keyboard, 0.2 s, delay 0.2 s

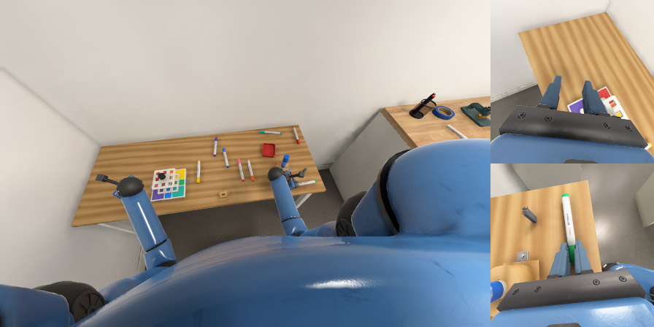R 283 850 375, 63 77 13, 20 0 -98, 15. L -538 684 285, -64 71 29, 42 0 91, 42. Base. Camera 872, 0 86 52, 100 0 0

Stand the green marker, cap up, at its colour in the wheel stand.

R> a40 r21 w1 x15
